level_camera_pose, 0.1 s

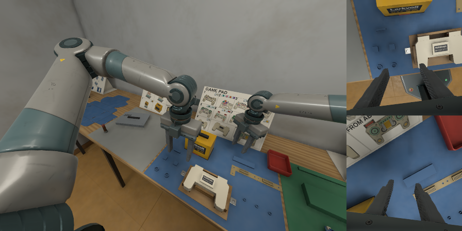R 337 464 400, 0 100 0, 35 0 -94, 49. L 23 378 295, 0 100 0, 85 0 -52, 72. Base. Camera 546, 0 56 83, 100 0 0
R584616350500600500535500406049 L506595324500600500585500448072 B500500500

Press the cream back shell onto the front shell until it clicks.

done
